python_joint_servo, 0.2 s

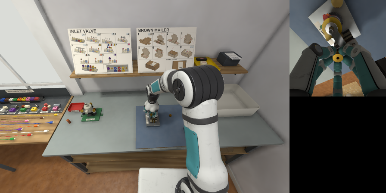R joints -17 29 108 0 43 -171, 548 150 144, 0 0 -100, -99 -13 0, 21, tips 0 -18 147, 16 -5 148, 11 15 147, -11 15 147, -17 -5 147. Torso joints 758. Base. Camera 24 189 857, 71 1 -71, 2 -100 0
arm.servo_j([-0.297, 0.504, 1.886, 0.000, 0.751, -2.978])
arm.gripper.move(0.021)
arm.move_thumb(0.000, -0.018, 0.147)
arm.move_index(0.016, -0.005, 0.148)
arm.move_middle(0.011, 0.015, 0.147)
arm.move_ring(-0.011, 0.015, 0.147)
arm.move_little(-0.017, -0.005, 0.147)
torso.move(0.758)
base.move(0.000, 0.000, 0.000)

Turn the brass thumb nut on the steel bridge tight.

arm.servo_j([-0.297, 0.506, 1.886, 0.000, 0.750, -2.960])
arm.gripper.move(0.019)
arm.move_thumb(0.000, -0.016, 0.145)
arm.move_index(0.012, -0.004, 0.145)
arm.move_middle(0.010, 0.013, 0.145)
arm.move_ring(-0.009, 0.013, 0.145)
arm.move_little(-0.013, -0.004, 0.145)
